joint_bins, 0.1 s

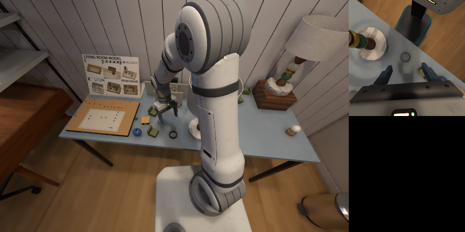R joints -24 22 120 -3 53 -7, 415 151 174, -22 -14 -97, -55 84 0, 80. Torso joints 509. Base. Camera -2 146 752, 60 -3 -80, -6 -100 0

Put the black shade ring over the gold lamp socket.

128 137 130 127 116 129 186 128 128 128 128
